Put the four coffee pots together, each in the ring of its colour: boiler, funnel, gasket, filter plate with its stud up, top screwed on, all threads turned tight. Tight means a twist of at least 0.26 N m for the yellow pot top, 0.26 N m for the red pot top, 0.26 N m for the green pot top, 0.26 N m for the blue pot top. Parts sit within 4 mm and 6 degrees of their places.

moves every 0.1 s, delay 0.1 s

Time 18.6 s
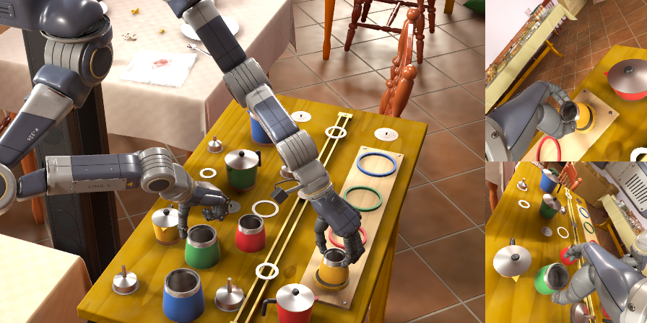C536 R475762559500600500575500566079t515500624i524593626m506594625r490540566l478539560e385704515 L545767540501600500422501562041t515481624i523425625m506425625r489457556l478458550e500718633

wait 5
R499499502
hold
R499499502
hold
hold
L500498501500500501500
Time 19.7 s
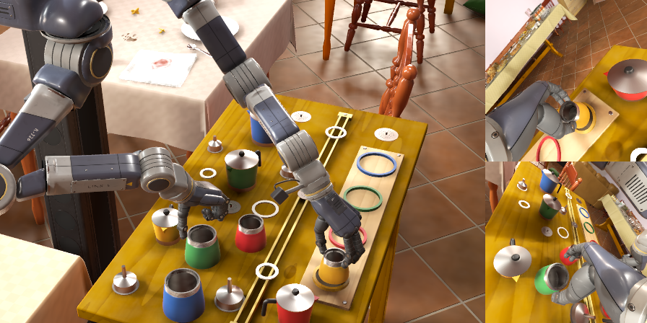C536 R475762559500600500575500566079t515500624i524593626m506594625r490540566l478539560e385704515 L545767540501600500422501562041t515481624i523425625m506425625r489457556l478458550e500718633

L500499500502500502500
L499499499505500503500
L499499499505500504500
L499499500505500504500
L499501501503500503500
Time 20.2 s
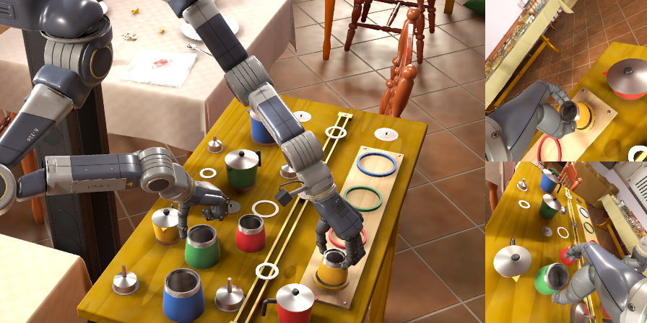C536 R475762559500600500575500566079t515500624i524593626m506594625r490540566l478539560e385704515 L545768540495600506422493562041t515481624i523425625m506425625r489457556l478458550e501714629

L499502501
L500502501
L501502500
L499502501498500498500
L497503502497500497500
